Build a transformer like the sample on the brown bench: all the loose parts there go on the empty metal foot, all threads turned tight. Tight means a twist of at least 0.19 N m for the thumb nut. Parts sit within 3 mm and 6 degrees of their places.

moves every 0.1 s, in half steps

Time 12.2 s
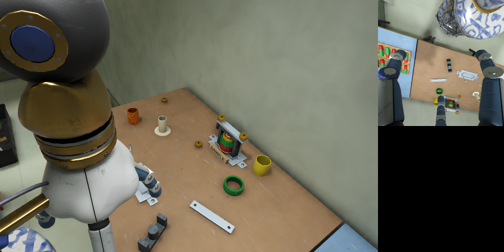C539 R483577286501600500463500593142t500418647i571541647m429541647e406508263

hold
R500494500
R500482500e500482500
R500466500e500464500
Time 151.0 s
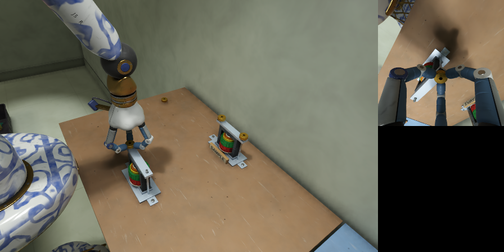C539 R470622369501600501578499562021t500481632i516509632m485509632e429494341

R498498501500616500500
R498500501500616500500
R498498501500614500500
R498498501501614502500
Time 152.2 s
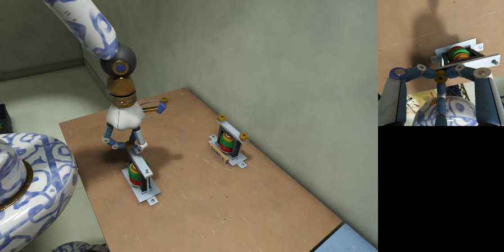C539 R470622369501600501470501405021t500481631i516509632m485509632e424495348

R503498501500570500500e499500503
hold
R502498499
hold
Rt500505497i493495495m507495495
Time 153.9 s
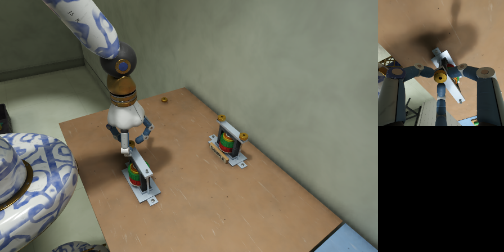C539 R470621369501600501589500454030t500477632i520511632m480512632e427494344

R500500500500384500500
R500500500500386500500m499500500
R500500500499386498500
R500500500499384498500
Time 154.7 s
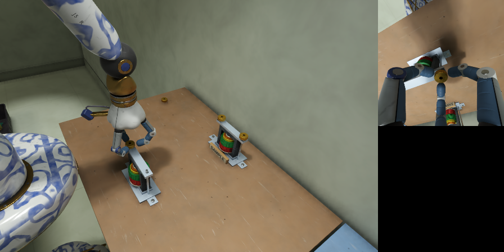C539 R470622369501600502534498594031t500477633i520511633m480512632e430494339

R500498500499384498500
R500500500500384500500
R500500500498384501500
R500500500499384498500
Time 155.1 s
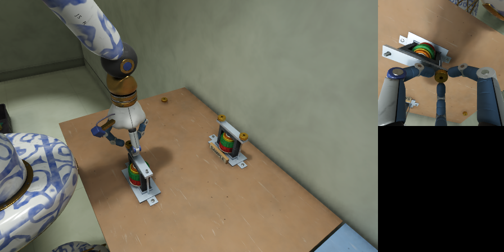C539 R470621369500600501451499587031t500477633i520511633m480512632e431495337

R500500500499386498500
R500500500499386498500
R500500500499384498500
R500500500500392500500
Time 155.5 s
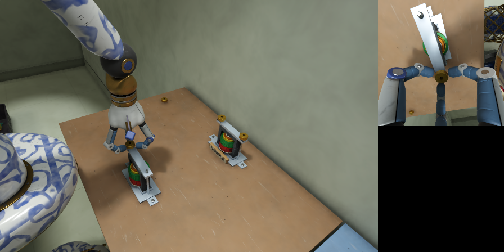C539 R470622369501600501401501511031t500477633i520511633m480512632e433495334

R500498500500432500500
hold
R500500500500496500500
hold
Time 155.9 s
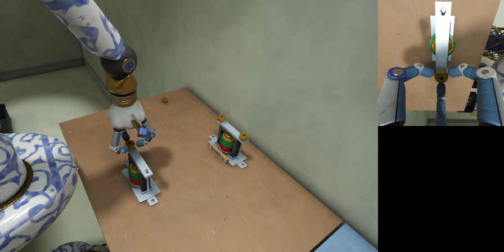C539 R470621369501600501400501491031t500477633i520511633m480512632e434495333

R500500500
Rt500503500i497499500m502499501
R497500499500502500500t500505500i496498500m504498501
R497500499500508500500t500505500i496497500
R499500498500524500500t500504500i496497500m505497500
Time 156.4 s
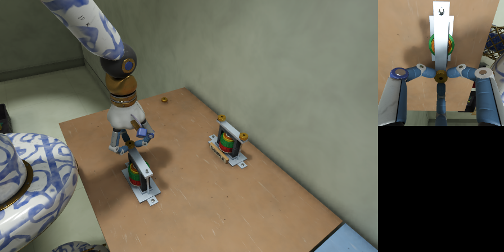C539 R470622368501600501400501493024t500481633i517510633m482511633e434495333

R500500500500546500500t500499500i499500500m505497500
R500500500500576500500t500500498i498499498m502498498
R500500500500602500500t500504497i494497496m506496496
R499500498501612502500t500508495i489494493m509494492
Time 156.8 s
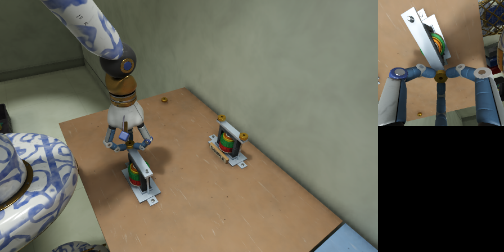C539 R470622369501600501410501544022t500481632i517509633m484510633e432495335

R499500498501614502500i488494493m510494493
R499500498501616502500t500507496i489494493m510494493
R500498500500616500500
R500498500500616500500
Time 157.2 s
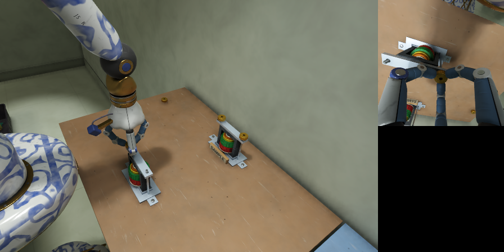C539 R470622369501600501473499596020t500482632i516509632m484509632e431495337

R499500498501616502500
R499500498501614502500
R499500498500614500500
R499498498500616500500
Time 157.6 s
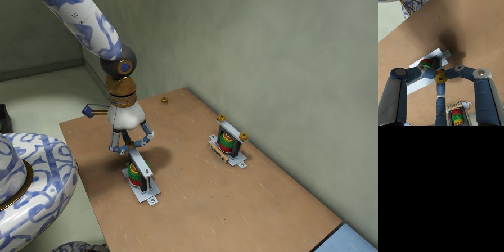C539 R470622369501600501545498589020t500482632i516509632m484509632e429494340

R499498498501616502500
R499500498501614502500
R499500498500614500500
R499500498500616500500
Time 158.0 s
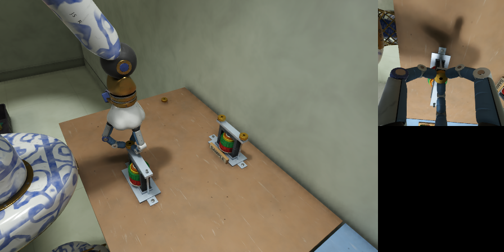C539 R470622369501600501599499515020t500482632i516509632m485509632e428494342

R499500498500616500500
R499500498501614502500
R499500498501614502500
R499500498500616500500
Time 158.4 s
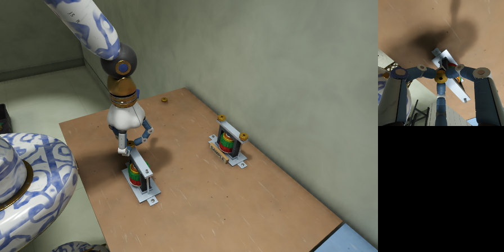C539 R470622369500600501577501436020t500482632i516508632m485509632e426495345

R499500498500616500500
R499500498500614500500
R499500498500614500500
R500498500500616500500
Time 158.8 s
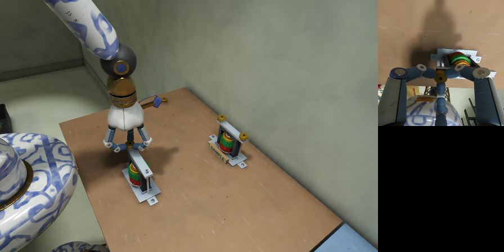C539 R470622368501600501503501400020t500481632i516508632m485509632e425495347

R500498500500608500500
R500500500500568500500
hold
R500498500500504500500
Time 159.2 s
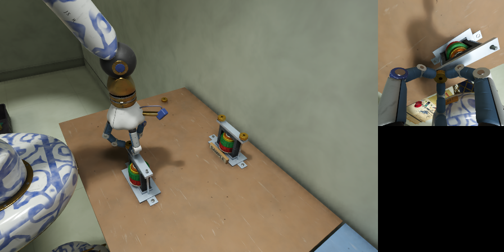C539 R470622369501600501453501412020t500481632i516508632m484509632e423495349

hold
hold
R502498499500496500500t500505497i492495495m507495495
R502498499500492500500t500502499i497498498m503498498
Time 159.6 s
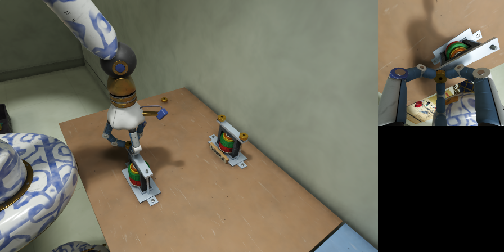C539 R470622369501600501453501412020t500481632i516508632m484509632e423495349

R500498500500476500500t500499500i501500500m500501500
R500498500500454500500t500499500i501501500m499501500
R500498500500424500500t500498500i502501500m499501500
R500500500500400500500t500498500i502501500m498501500
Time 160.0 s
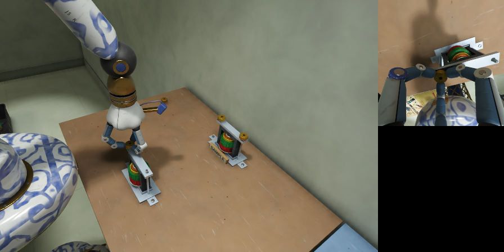C539 R470622369501600501476501403024t500480632i517510633m483509633e424495348

R500500500500388500500t500497500i503501500m498502500
R500500500500386500500
R500500500500386500500i502501500m498502500
R500500500500384500500m499501500
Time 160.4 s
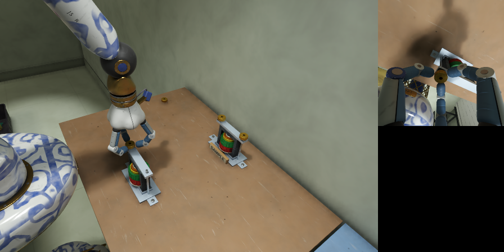C539 R470622369501600501563500422030t500477632i520511633m480511633e426495345

R500500500500384500500
R500500500500386500500
R500500500500386500500
R500498500500386500500
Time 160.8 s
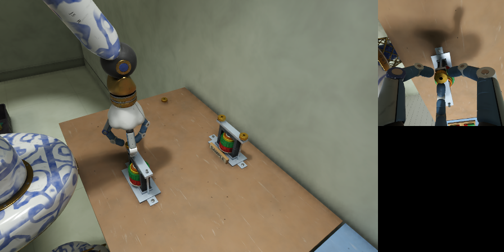C539 R470622369501600501600499496031t500476632i520511633m480512633e427494343

R500498500500386500500
R500500500500386500500
R500500500499384498500
R500500500499384498500
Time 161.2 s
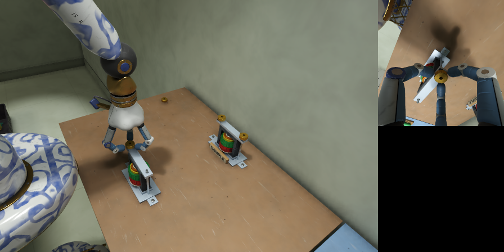C539 R470622369501600501569499572031t500476632i520511633m480512633e429494341

R500500500500386500500
R500500500500386500500
R500500500500386500500
R499500498500386500500
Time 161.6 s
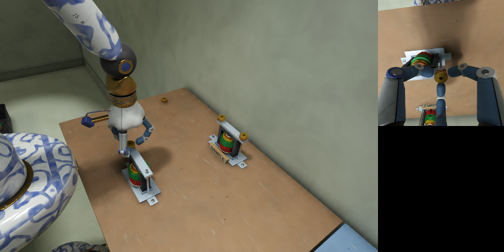C539 R470622369501600501492499600031t500476632i520511633m480512633e430495338

R500500500500386500500
R500498500499384498500
R500498500499384498500
R500500500499386498500
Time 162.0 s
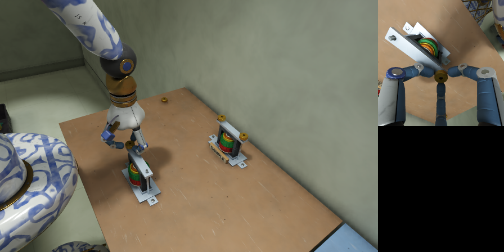C539 R470622368501600501427500568031t500476632i520511633m480512633e432495336

R500500500500386500500
R500500500500394500500
R500500500502432499500
hold
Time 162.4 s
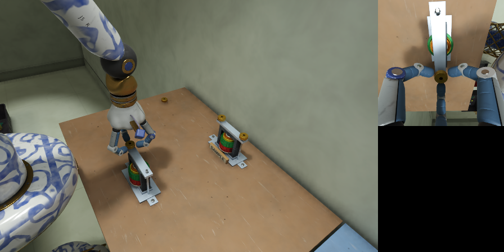C539 R470622368501600501400501497031t500476632i520511633m480512633e434495333

R500500500500496500500
hold
hold
R500498500500504500500t500503500i497499500m503498500
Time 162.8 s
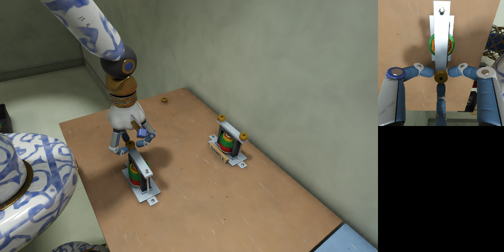C539 R470622368501600501400501492031t500476632i520511633m480512633e434495333

R500498500500508500500t500505500i495498500m505497500
R500500500500524500500t500505500
R500500500500546500500t500504500i495497500m505497500
R498500501500576500500t500500499i498499498m502498498
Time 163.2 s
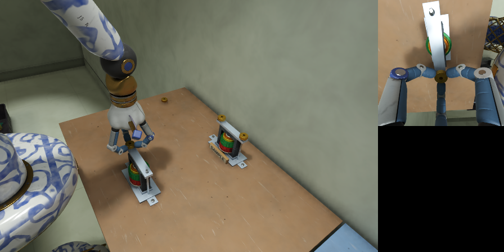C539 R470622369501600501401501510023t500481633i517510633m484510633e433495334

R499500498500602500500t500503497i494497495m506496495
R500500500501612502500t500506495i490495492m510494492
R500500500501614502500t500507495i489495493m511493492
R499500498501616502500t500507496i490495494m510493493
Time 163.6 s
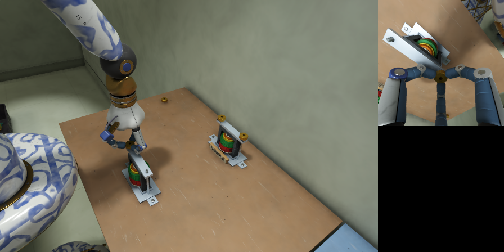C539 R470622369501600502437499577021t500481631i516509631m485510632e431495336

R499498498500616500500t500506497
R499498498501616502500
R499498498501614502500
R499498498501614502500
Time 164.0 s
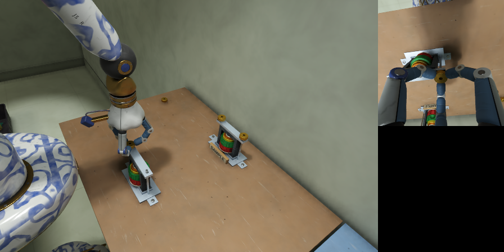C539 R470622369501600502516498599021t500481631i516509632m484509632e430494339

R499498498500616500500
R499498498500616500500
R499498498501616502500
R499500498501616502500
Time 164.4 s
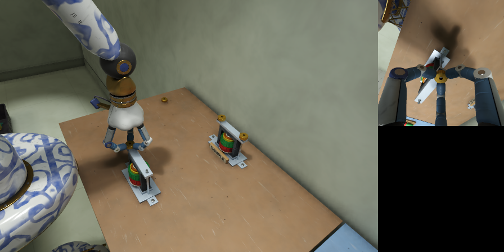C539 R470622369501600501585498553021t500481631i516509632m484509632e428494341

R499500498501614502500
R499498498500614500500
R499498498500616500500
R499500498500616500500
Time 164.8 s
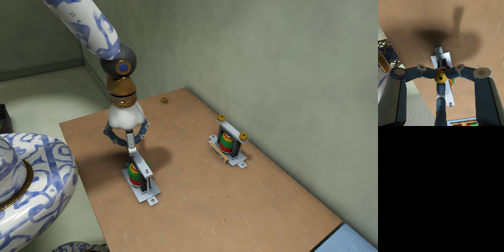C539 R470622369501600501596499471021t500481631i516509632m485509632e427495344

R500500500501616502500
R500498500502614499500
R500498500500614500500
R500498500500616500500
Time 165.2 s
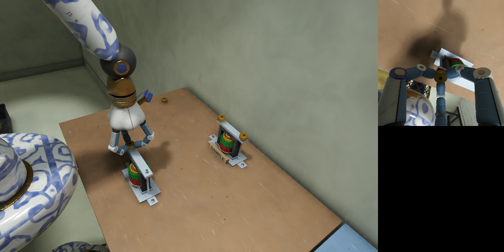C539 R470622368501600501542501409021t500481632i516509632m484508632e425495346

R500500500500616500500
R500498500500614500500
R500498500500606500500
R500500500500568500500
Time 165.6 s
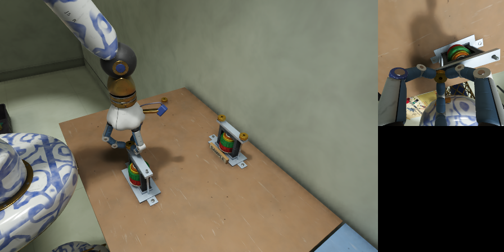C539 R470622368501600501462501408021t500481632i516509632m484508632e424495349

R500498500500526500500
hold
hold
Rt500505498i493496496m507496496
Rt500502499i497499499m503498499
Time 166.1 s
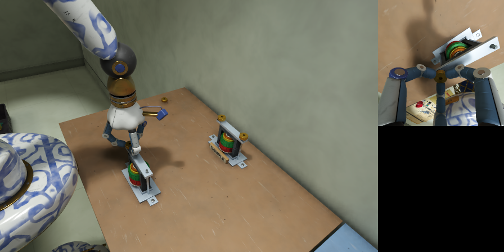C539 R470622368501600501451501413021t500481632i516509632m484508632e423495350

R500496500t500499500i501500500m499500500
R500496500t500499500i501501500m499501500
R500496500t500498499i501501499m499501499
R500496500t500498499i502501499m498501499
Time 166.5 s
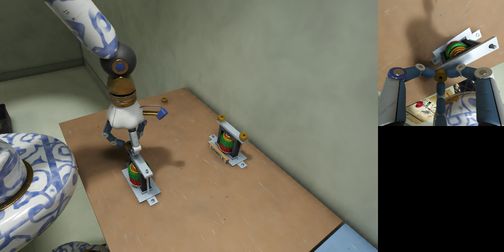C539 R470621369501600501451501413025t500479632i518510632m482510632e423495349

R500494500t500495500i505503500m495503500
R500494500t500496501
R500488500
R500480500
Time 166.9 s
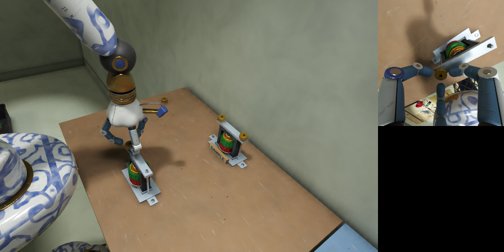C539 R470619369501600501451501413035t500474632i522512632m478512633e422494348

R501466504500494500500
R503456516500482500500
R509468549500460500500
R516488583500436500500
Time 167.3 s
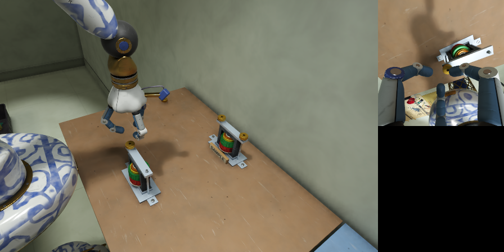C539 R471612376501600501471501404035t500474632i522513633m478513633e419493345

R518506603498424501500
R516514604501422502500
R515518602503422501500
R517520601502422499500
